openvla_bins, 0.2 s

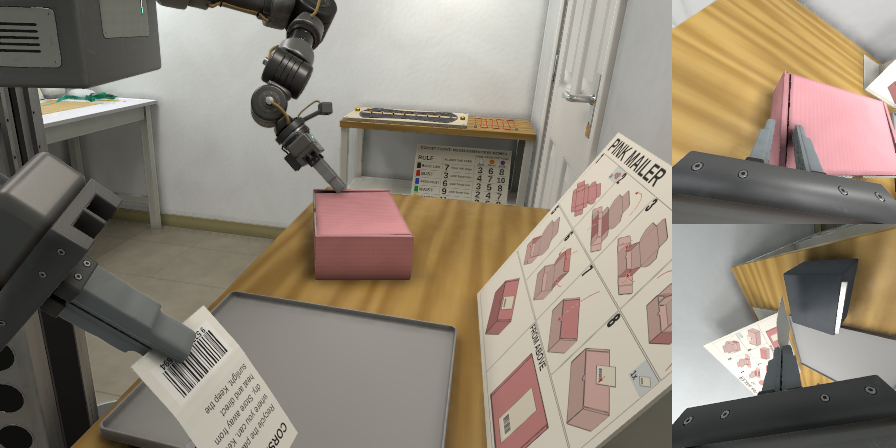R -104 74 324, 72 58 38, -69 57 45, 0. L 5 -78 1057, 66 74 8, -5 16 -99, 26. Base. Camera 383, 3 -94 -35

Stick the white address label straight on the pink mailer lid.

128 128 128 128 128 128 1 128 128 128 128 128 128 60 128 128 128
